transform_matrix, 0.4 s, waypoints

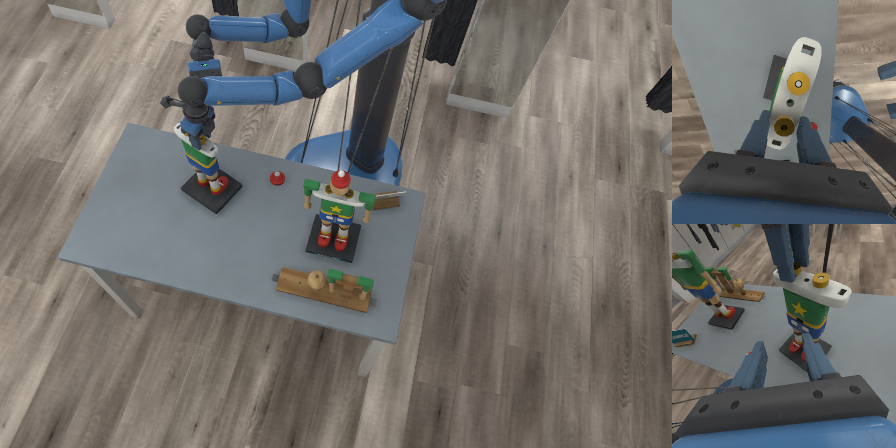R 491 -204 303, 49 67 -56, 81 -59 0, 50. L 610 -105 324, 2 -9 -100, -97 -23 0, 39. Base. Camera 1070 760 1637, -36 -27 -89, -68 74 5
right matrix: 0.331 0.805 0.492 0.491 0.447 -0.593 0.670 -0.204 0.831 -0.001 -0.556 0.303; gripper: 0.050
left matrix: 0.234 -0.972 0.021 0.610 -0.968 -0.235 -0.088 -0.105 0.091 0.000 -0.996 0.324; gripper: 0.039
base: 0.000 0.000 0.000

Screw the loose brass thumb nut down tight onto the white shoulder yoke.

right matrix: 0.330 0.805 0.492 0.491 0.447 -0.593 0.670 -0.204 0.831 -0.002 -0.556 0.303
left matrix: 0.235 -0.972 0.007 0.610 -0.972 -0.235 -0.003 -0.104 0.005 -0.006 -1.000 0.324
